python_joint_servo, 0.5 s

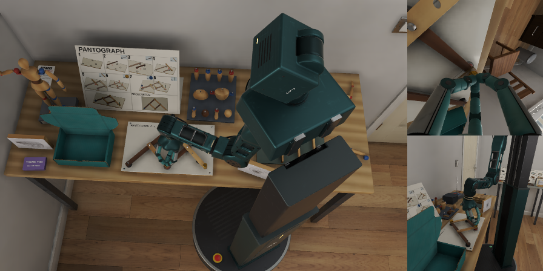R joints -39 3 93 -10 -95 -90, 296 239 864, -29 40 -87, -53 69 50, 0, tips 0 -5 151, 7 4 153, -8 4 153. Torso joints 812. Base. Camera -245 355 2328, 36 -19 -92, -48 -88 0
arm.servo_j([-0.673, 0.044, 1.628, -0.180, -1.659, -1.563])
arm.gripper.move(0.000)
arm.move_thumb(0.000, -0.005, 0.151)
arm.move_index(0.007, 0.004, 0.153)
arm.move_middle(-0.008, 0.004, 0.153)
torso.move(0.812)
base.move(0.000, 0.000, 0.000)

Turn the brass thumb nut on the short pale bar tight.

arm.servo_j([-0.814, -0.086, 1.745, -0.039, -1.832, -0.216])
arm.move_thumb(0.000, 0.000, 0.148)
arm.move_index(-0.004, -0.002, 0.147)
arm.move_middle(0.003, -0.002, 0.147)
base.move(0.000, 0.000, 0.001)
